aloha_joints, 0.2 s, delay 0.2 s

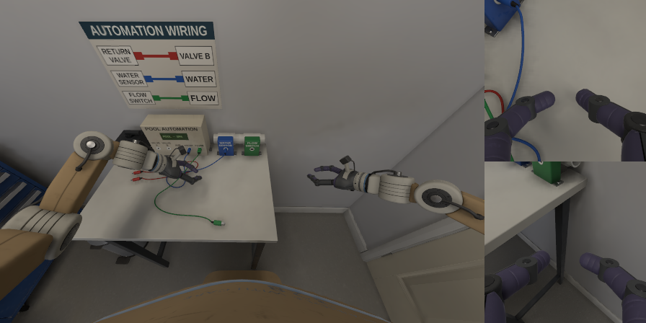R joints 29 65 -52 104 -21 -5 151, 472 -280 92, 63 53 -56, 65 -76 1, 28, tips 0 -23 146, 0 22 147. L joints 38 28 -21 91 -84 -29 143, 469 176 90, 33 -52 -79, -86 -52 -2, 20, tips 0 19 146, 0 -18 146. Torso joints 584. Base. Head 0 49. Camera 95 -1 591, 66 0 -75, 0 -100 0
[0.657, 0.493, -0.364, 1.585, -1.460, -0.506, 2.491, 0.16, 0.000, 0.019, 0.146, 0.000, -0.018, 0.146, 0.503, 1.128, -0.901, 1.822, -0.367, -0.092, 2.634, 0.22, 0.000, -0.023, 0.146, 0.000, 0.022, 0.147, 0.584, 0.000, 0.000, 0.000, 0.000, 0.849]

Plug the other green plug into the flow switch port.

[0.803, 0.614, -0.671, 1.661, -1.467, -0.273, 2.487, 0.15, 0.000, 0.019, 0.146, 0.000, -0.018, 0.146, 0.502, 1.128, -0.901, 1.822, -0.367, -0.092, 2.633, 0.22, 0.000, -0.023, 0.146, 0.000, 0.022, 0.146, 0.585, 0.000, 0.000, 0.000, 0.000, 0.849]
